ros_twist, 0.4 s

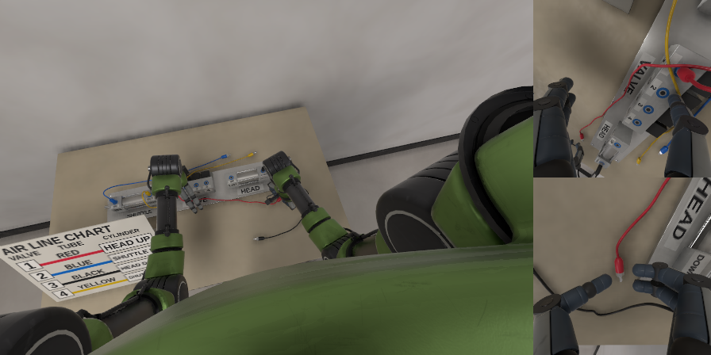R 374 -175 886, 16 6 -99, 92 35 17, 25, tips 0 -21 130, 12 21 130, -12 20 130. L 470 151 952, -29 -8 -95, 92 24 -30, 126, tips 0 75 145, 12 -74 147, -12 -74 147. Base. Head -19 67. Camera 88 -19 1822, 37 -13 -92, -32 -95 0

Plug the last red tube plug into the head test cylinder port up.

right_twist: {linear: {x: 0.000, y: 0.003, z: -0.053}, angular: {x: 0.00, y: 0.00, z: -0.01}}
right_gripper: {position: 0.024}
right_thumb: {thumb_x: 0.000, thumb_y: 0.005, thumb_z: 0.000}
right_index: {index_x: 0.000, index_y: -0.005, index_z: 0.000}
right_middle: {middle_x: 0.000, middle_y: -0.005, middle_z: 0.000}
left_twist: {linear: {x: 0.000, y: 0.000, z: 0.000}, angular: {x: 0.00, y: 0.00, z: 0.00}}
left_gripper: {position: 0.126}
left_thumb: {thumb_x: 0.000, thumb_y: 0.000, thumb_z: 0.000}
left_index: {index_x: 0.000, index_y: 0.000, index_z: 0.000}
left_middle: {middle_x: 0.000, middle_y: 0.000, middle_z: 0.000}
cmd_vel: {linear: {x: 0.000, y: 0.000}, angular: {z: 0.000}}
head: {pan: 0.00, tilt: 0.00}
